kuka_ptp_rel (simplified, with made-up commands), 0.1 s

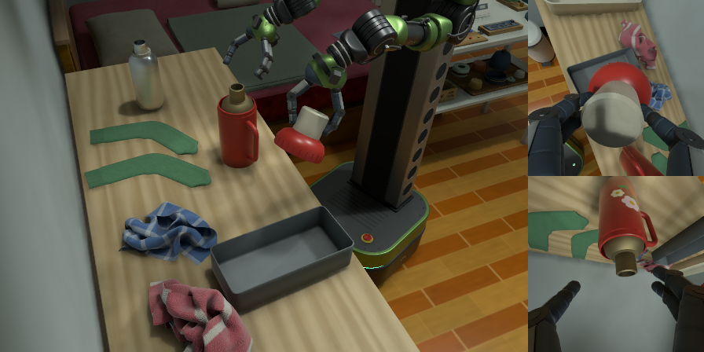R joints -20 -16 113 -53 -68 -53, 520 -168 288, 73 12 -67, -16 99 -1, 100, tips 0 -59 145, 12 58 147, -12 57 147. L joints -1 5 104 28 -54 120, 641 189 337, 50 11 -86, 63 -73 27, 57, tips 0 37 145, 12 -37 146, -12 -36 146. Torso joints 823. Base. Camera 1314 738 959, -52 -53 -67, -72 69 0

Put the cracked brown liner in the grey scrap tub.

R: PTP_REL {A1 -0.37, A2 0.15, A3 -0.09, A4 -0.11, A5 -0.34, A6 0.17}
R: GRIP(100.0)
L: GRIP(42.0)
